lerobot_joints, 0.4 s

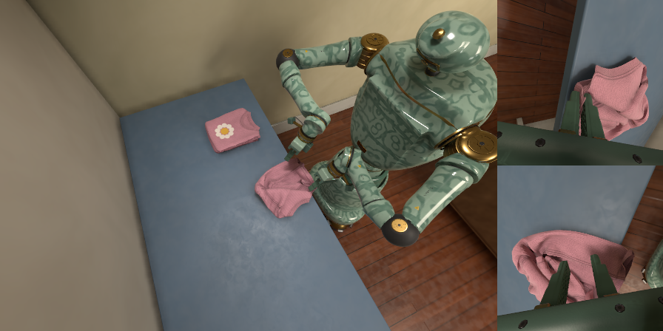R joints 94 28 -97 118 89 -102 6, 476 -74 105, 39 0 -92, -81 -49 -34, 31. L joints 84 25 -108 125 66 -109 54, 433 74 38, 56 1 -83, 83 0 56, 5. Torso joints 271. Base. Camera 810 319 971, -16 -43 -89, -92 38 -2
{"right_j1.pos": 93.9, "right_j2.pos": 27.6, "right_j3.pos": -97.0, "right_j4.pos": 117.8, "right_j5.pos": 89.1, "right_j6.pos": -102.0, "right_j7.pos": 5.9, "right_grip.pos": 28, "left_j1.pos": 83.8, "left_j2.pos": 25.2, "left_j3.pos": -107.8, "left_j4.pos": 125.2, "left_j5.pos": 65.7, "left_j6.pos": -109.4, "left_j7.pos": 53.8, "left_grip.pos": 4, "t1.pos": 270.7, "forward.pos": 0.0, "left.pos": 0.0, "turn_left.pos": 0.0}

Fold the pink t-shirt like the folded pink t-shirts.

{"right_j1.pos": 93.8, "right_j2.pos": 24.1, "right_j3.pos": -94.4, "right_j4.pos": 107.1, "right_j5.pos": 95.0, "right_j6.pos": -100.1, "right_j7.pos": -16.2, "right_grip.pos": 28, "left_j1.pos": 83.8, "left_j2.pos": 25.3, "left_j3.pos": -107.8, "left_j4.pos": 125.3, "left_j5.pos": 65.5, "left_j6.pos": -109.4, "left_j7.pos": 53.8, "left_grip.pos": 0, "t1.pos": 270.7, "forward.pos": -0.1, "left.pos": 0.0, "turn_left.pos": 0.0}
